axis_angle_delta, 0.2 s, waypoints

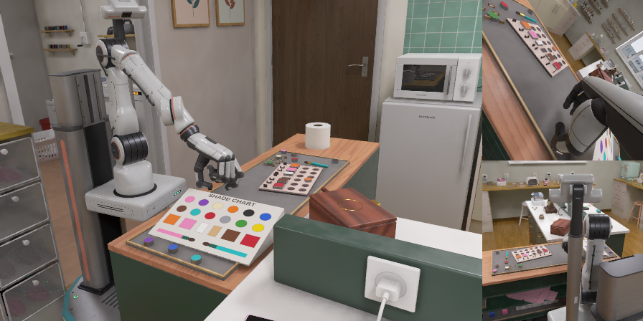R 514 -116 35, 7 -17 -98, 96 27 2, 23, tips 24 36 154, 24 98 156, 9 62 105, -14 57 94, -30 56 84. Base. Camera 1099 -1121 535, -42 85 -33, 90 43 -4

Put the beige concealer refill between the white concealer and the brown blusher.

position: -3.0 -3.6 -0.3; rotation: -0.64 0.02 0.77 3.9; gripper: 2.2; thumb: 0.0 0.0 0.1; index: 0.1 -0.1 0.0; middle: 0.0 0.0 0.0; ring: 0.0 0.0 0.0; little: 0.1 0.0 -0.2
base: 0.0 0.0 0.0
